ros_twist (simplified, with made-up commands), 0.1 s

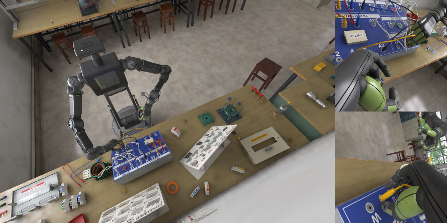R 547 -122 864, 28 44 -85, -65 74 17, 22, tips 15 28 124, 21 68 126, 3 63 125, -12 64 122, -28 68 110. L 390 105 931, -23 -74 -63, -96 27 4, 12, tips 17 -28 106, 17 -66 108, 6 -43 74, -10 -40 66, -21 -39 59. Base. Camera 1064 91 2018, -47 19 -86, 45 89 -4

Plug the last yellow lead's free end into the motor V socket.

right_twist: {linear: {x: 0.000, y: -0.001, z: 0.004}, angular: {x: 0.00, y: 0.00, z: 0.00}}
right_gripper: {position: 0.031}
right_thumb: {thumb_x: 0.001, thumb_y: 0.010, thumb_z: -0.002}
right_index: {index_x: 0.000, index_y: 0.000, index_z: 0.000}
right_middle: {middle_x: 0.000, middle_y: 0.000, middle_z: 0.000}
right_ring: {ring_x: 0.000, ring_y: 0.000, ring_z: 0.000}
right_little: {little_x: 0.006, little_y: 0.011, little_z: 0.001}
left_twist: {linear: {x: 0.000, y: 0.000, z: 0.000}, angular: {x: 0.00, y: 0.00, z: 0.00}}
left_gripper: {position: 0.012}
left_thumb: {thumb_x: 0.000, thumb_y: 0.000, thumb_z: 0.000}
left_index: {index_x: 0.000, index_y: 0.000, index_z: 0.000}
left_middle: {middle_x: 0.000, middle_y: 0.000, middle_z: 0.000}
left_ring: {ring_x: 0.000, ring_y: 0.000, ring_z: 0.000}
left_little: {little_x: 0.000, little_y: 0.000, little_z: 0.000}
cmd_vel: {linear: {x: 0.000, y: 0.000}, angular: {z: 0.00}}
